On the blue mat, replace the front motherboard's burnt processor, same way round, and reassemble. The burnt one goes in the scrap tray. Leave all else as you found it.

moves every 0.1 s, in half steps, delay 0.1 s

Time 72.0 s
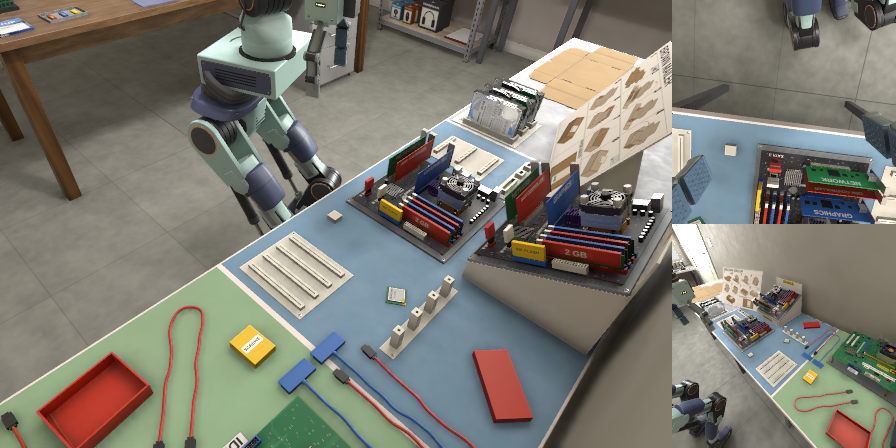C543 R500602462499600500535500594138e467497535

hold
B503498496
B510492485
B519484470
B528477457
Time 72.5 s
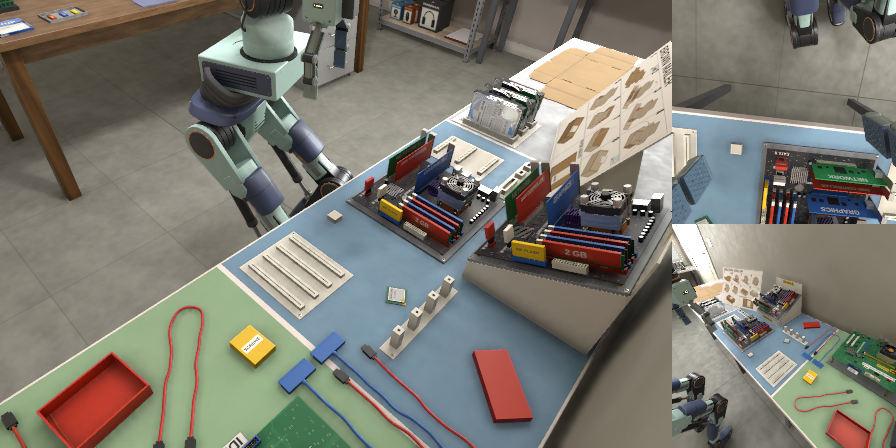C543 R500602457500600500538500593138e468497533

B535472446
B539467438
B541465435
B540466437
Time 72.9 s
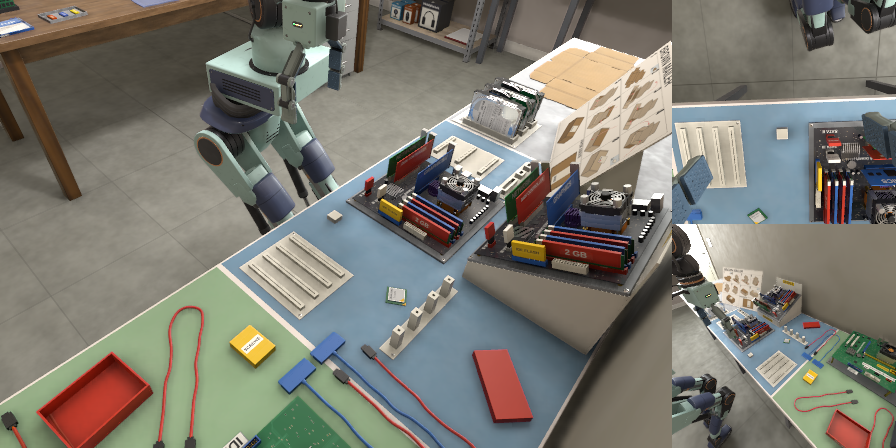C543 R493602433500600500553500585138e474497515

B537469441
B532473450
B525479461
B516487475
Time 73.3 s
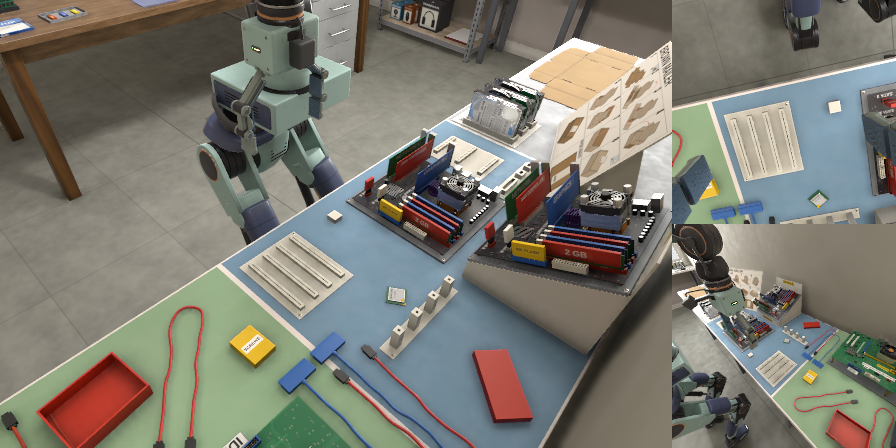C543 R483602410500600501566499575138e478497492

B507495488
hold
hold
hold
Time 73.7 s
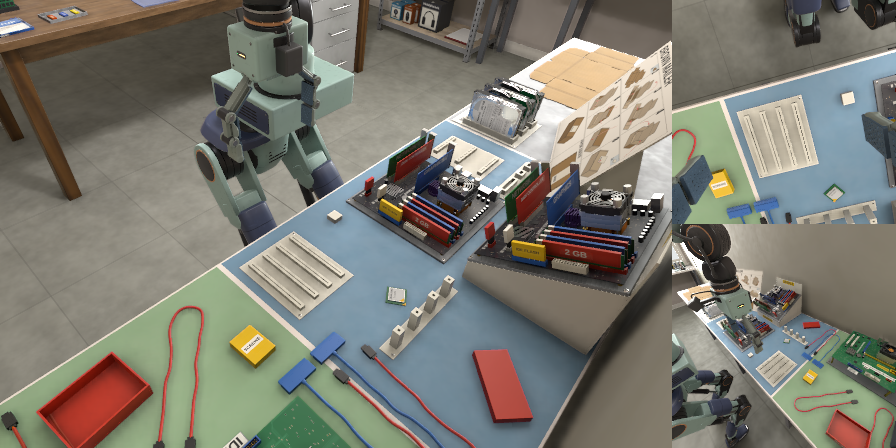C543 R480602406500600501569500573138e478497487

hold
hold
hold
B500496500
B501488500
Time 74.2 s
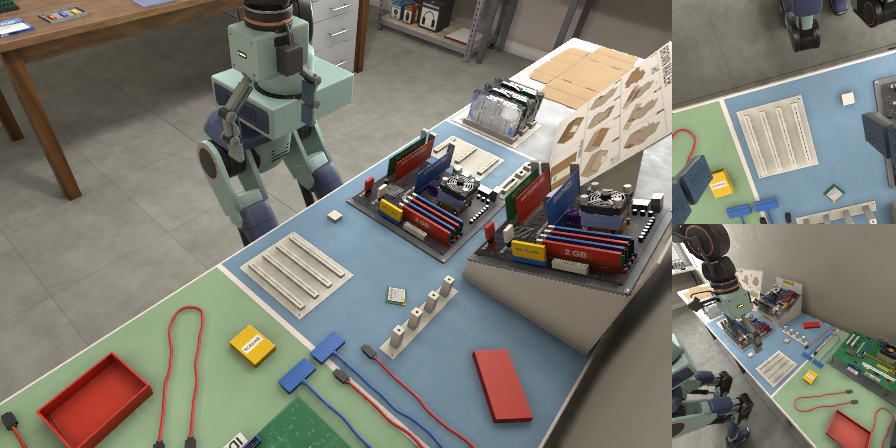C543 R480602406500600501569500573138e478497487

B501479500
B502476500
B501478500
B501484500
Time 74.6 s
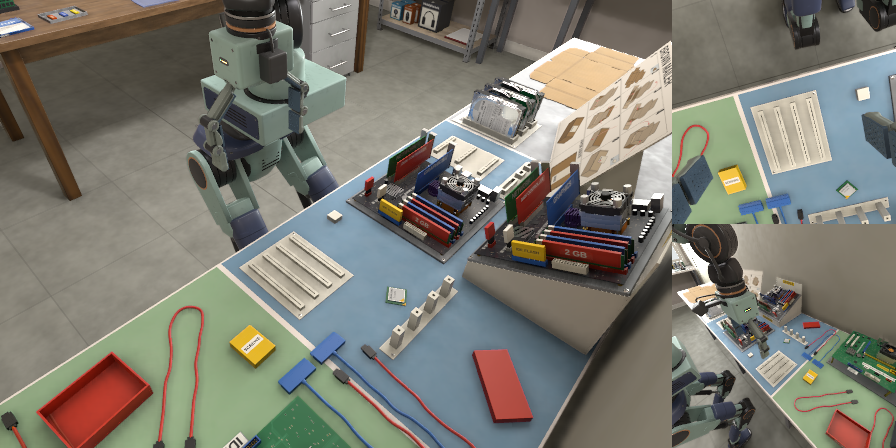C543 R475602399500600501569500573138e473497481

B501492500
hold
hold
hold
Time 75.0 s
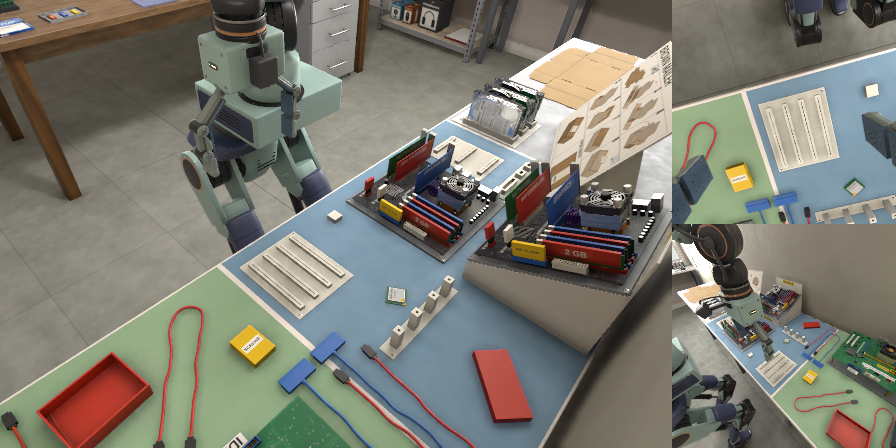C543 R473602397500600501569500573138e470497478

hold
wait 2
R503500500500502500500
R506500499500506500500
R511500499500508500500
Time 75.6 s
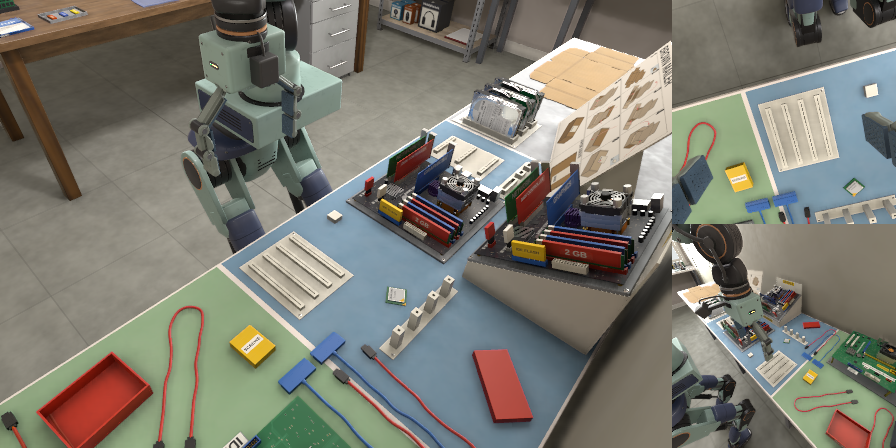C543 R473602397500600501569500572138e471497478

R517500498500512500500
R521500499500518500500
R527500498500522500500
R531500499501524498500
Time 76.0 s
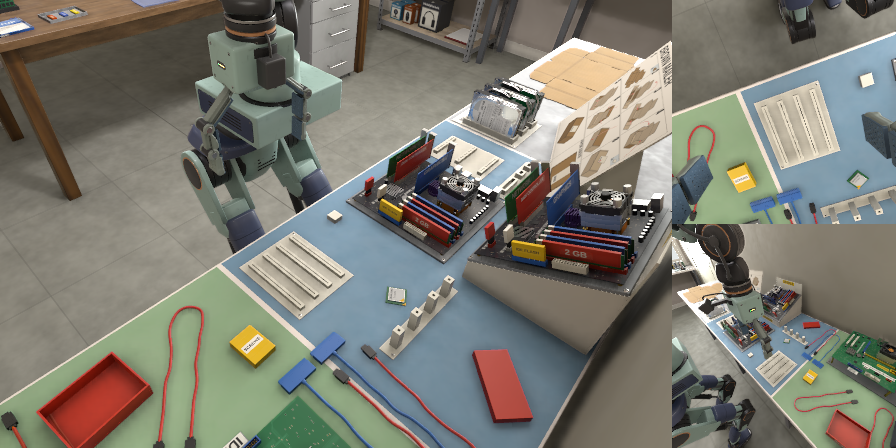C543 R476602397500600501574500567138e471497477

R536500500501528498500
R538500499500530500500
R544500501500534500500
R550500501501538498500
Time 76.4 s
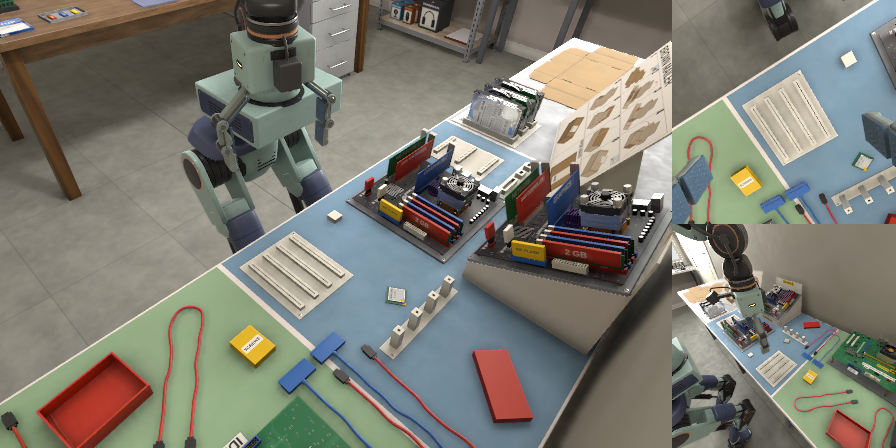C543 R484602396500600501588500548138e472497476

R552500502501540498500
R555500504500542500500e518502499
R558500509500544500500
R561500512501546498500
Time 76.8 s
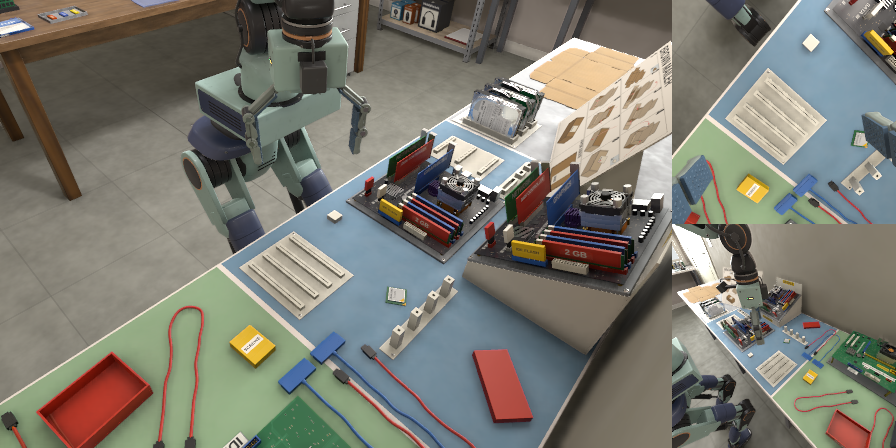C543 R495602397500600501598500519138e475498475

R560500513501550498500
R563500516500550500500
R567500518500552500500
R565500520500552500500e523502503
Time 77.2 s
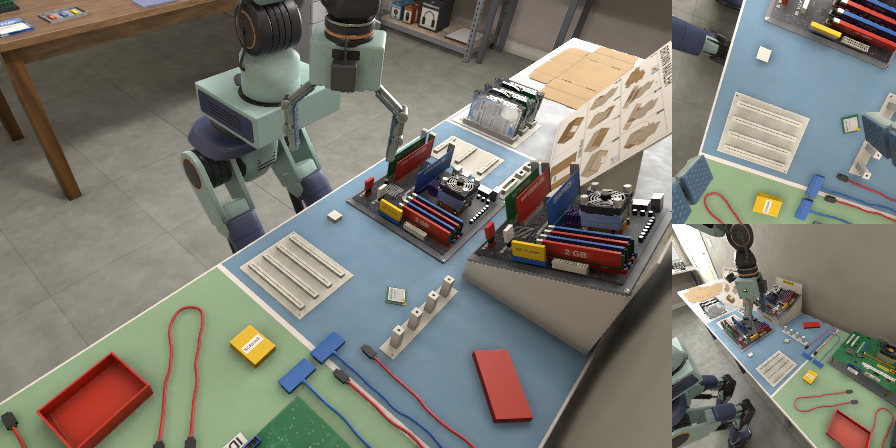C543 R509602400500600501598500482138e479498475

R566500523501554498500e526502505
R566498528501552498500
R564498529500552500500
R564500531500554500500
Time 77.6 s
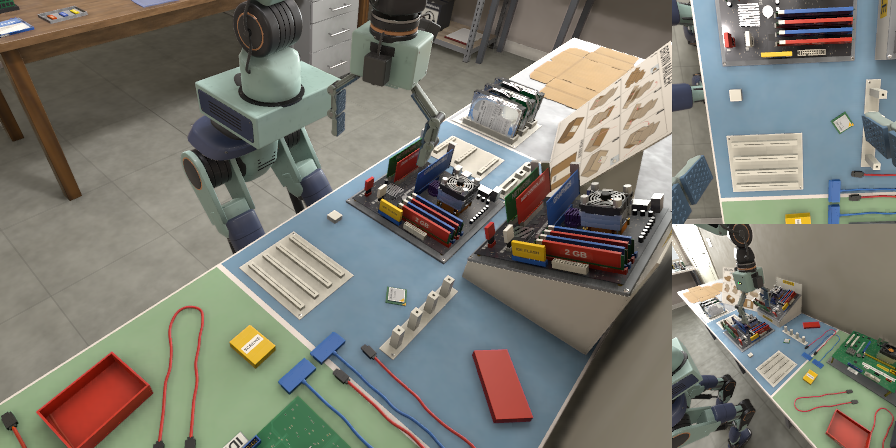C543 R523602405500600501584501445138e483499475

R563500536500552500500
R559498538500550500500e521502511
R556498538501548498500e523502513
R556500538501548498500
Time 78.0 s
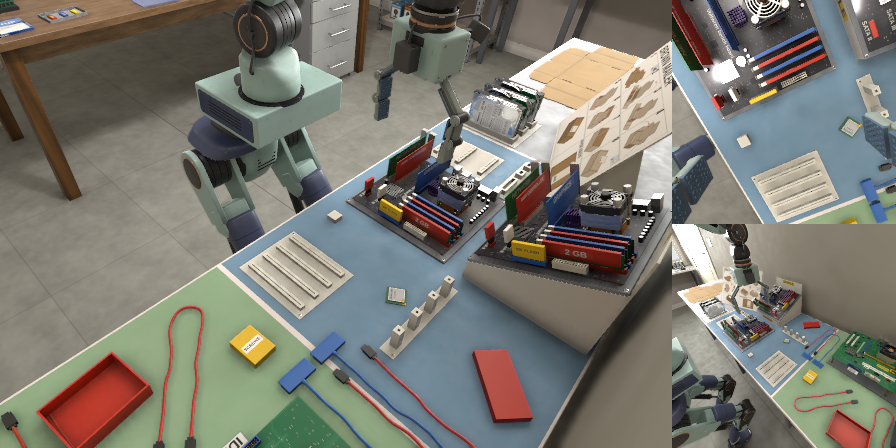C543 R537602412500600501556501417138e487499477

R550500536500548500500
R546500538500544500500
R544498538500540500500
R540498536500538500500
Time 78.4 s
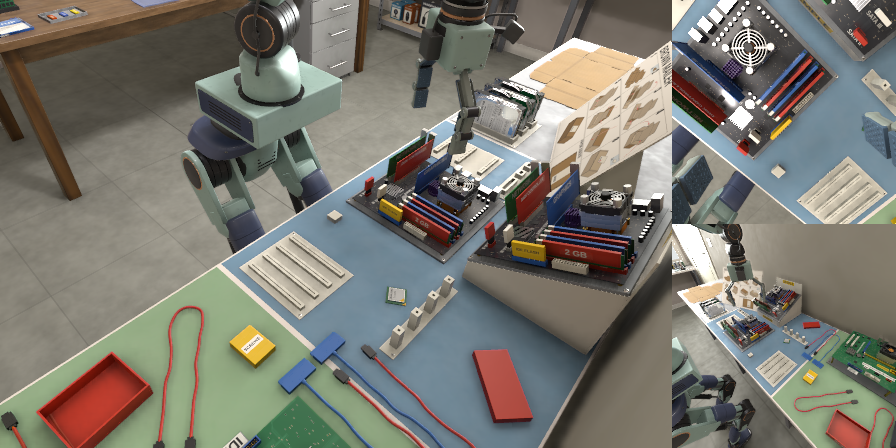C543 R549602421500600501523501403138e491500479

R536500535500536500500e513504515
R533500536501532498500e513502515
R528498532501530498500e510502513
R525498527500526500500
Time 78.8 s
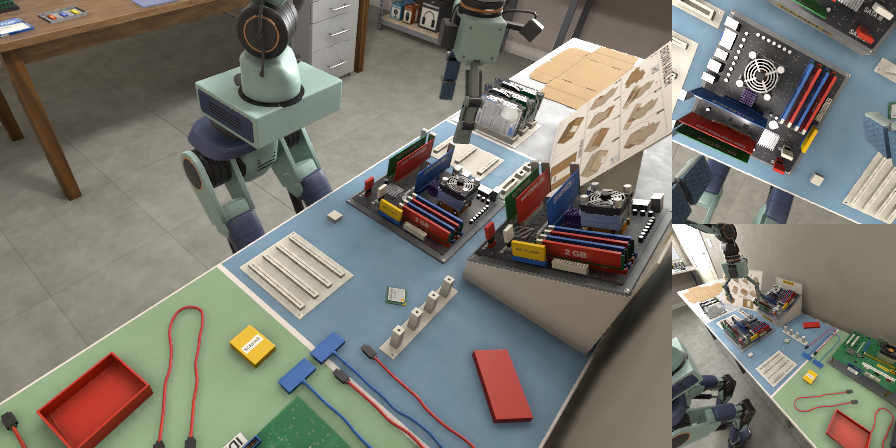C543 R557602429500600500496500400138e494500482

R522500524500522500500
R517500521500518500500
R512500517500514500500
R510500513500510500500
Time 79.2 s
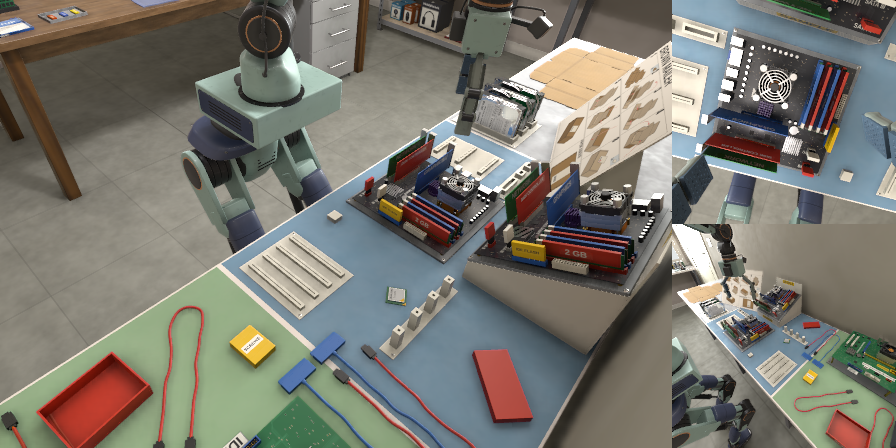C543 R562601434500600500478500402138e496501484

R507500508501506498500
hold
R499500502500500500500
hold
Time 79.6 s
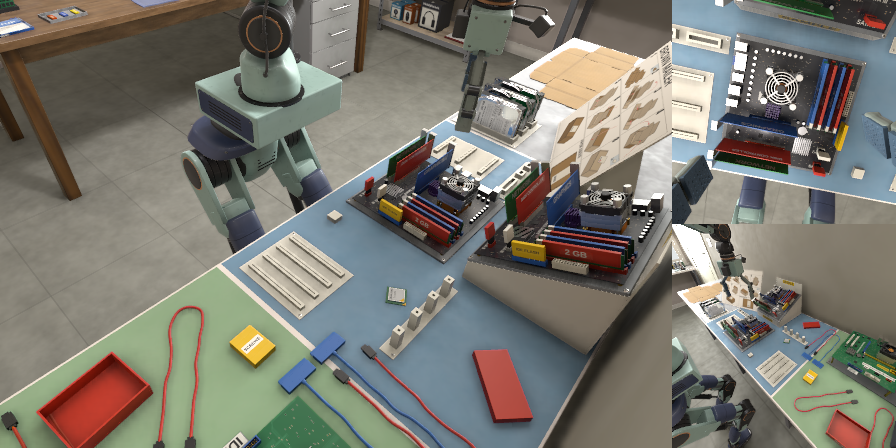C543 R563601436500600500473500404138e496501484

R500500500
hold
R501508498500500500460
R500520497500500500460
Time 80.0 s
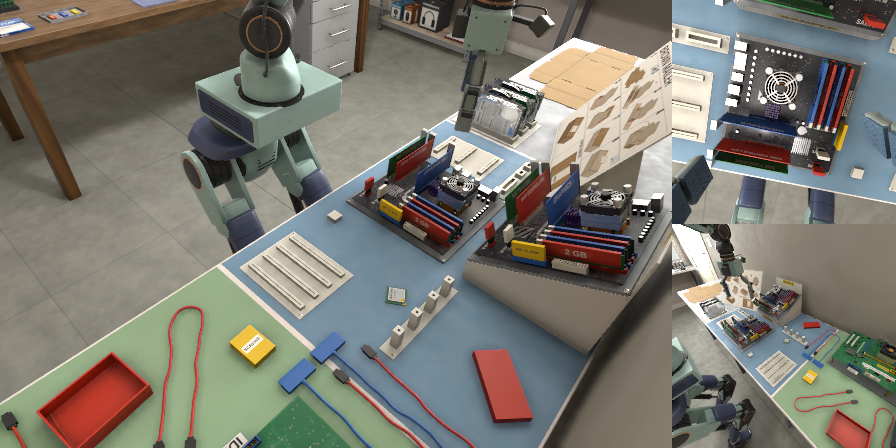C543 R563601436500600500473500404138e496501484

R499532494500500500460
R500538493500500500460
R500540493500500500460
R499538494500500500460
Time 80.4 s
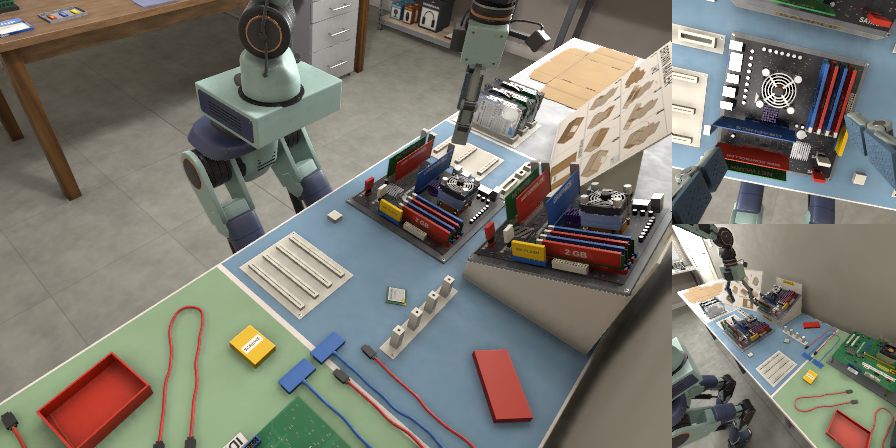C543 R563608435500600500473500404108e499502484

R499538494500500500460
R501540496500500500460
R500540493498500499460
R500538493498500499469
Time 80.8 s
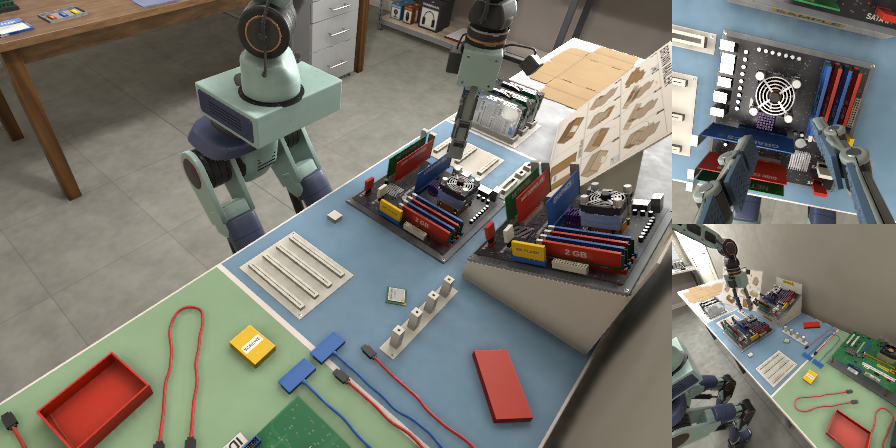C543 R563616434499600500473500404050e504504483

R499534494
R501532496
R500522497
hold
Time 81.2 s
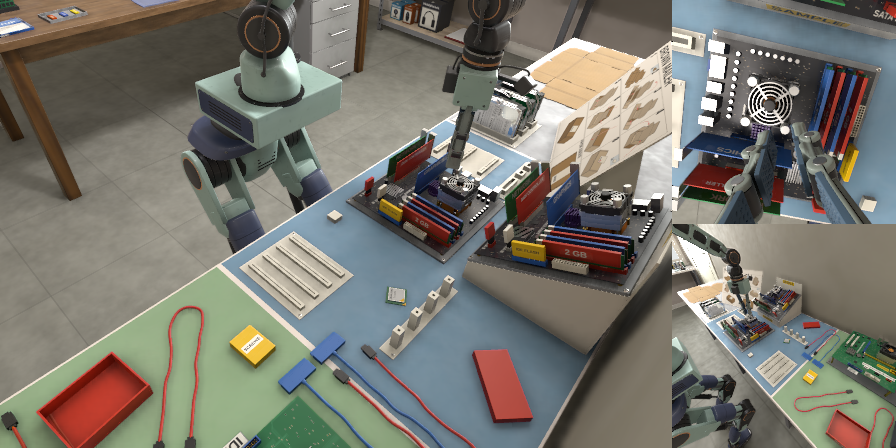C543 R563624432500600500473500404019e508505481

hold
hold
hold
R496512502500502500500
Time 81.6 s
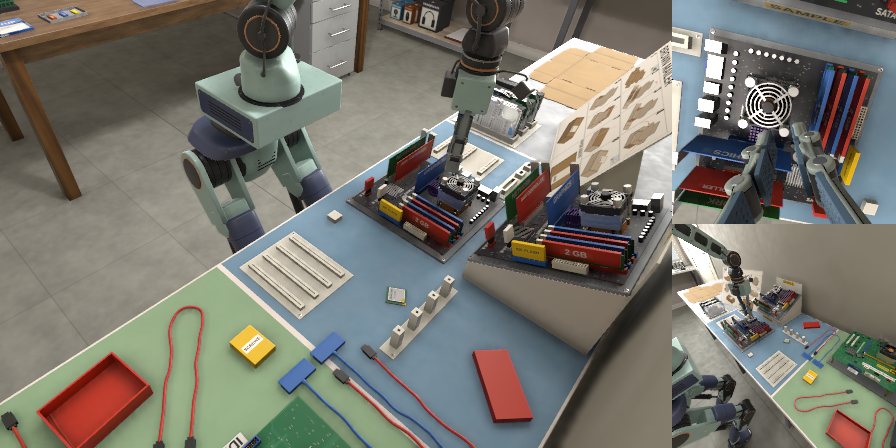C543 R563625432500600500473500404019e509506481

R493526502500504500500
R495538504500506500500
R496540502500506500500
R497534500500504500500
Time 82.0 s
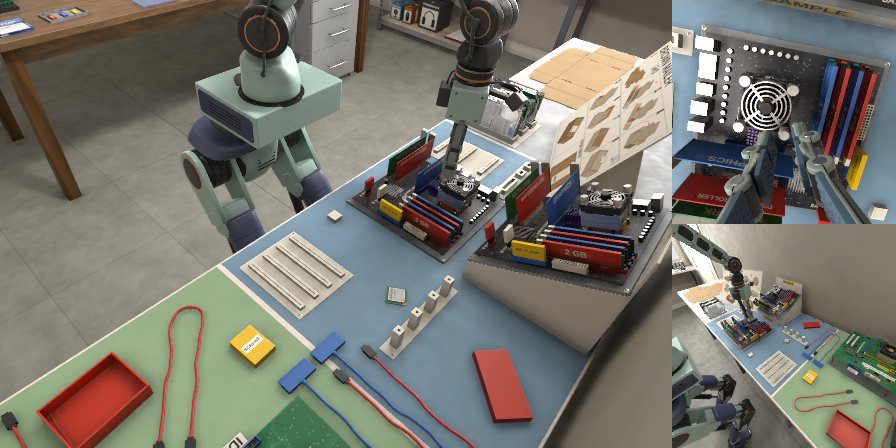C543 R562632433500600500470500405019e511507481

R500522500
R500512500
hold
hold
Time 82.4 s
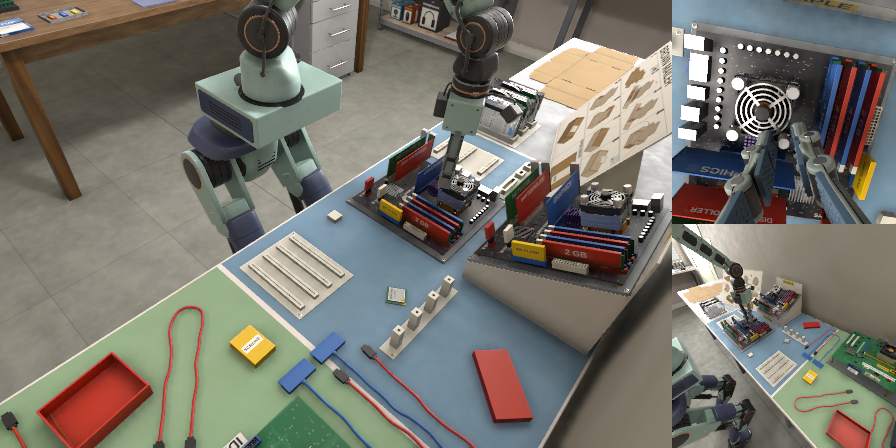C543 R562636433500600500468500405019e514509480

hold
R500498500500486500481
R500498500500466500500
R500500500500430500500
R501500498500400500500
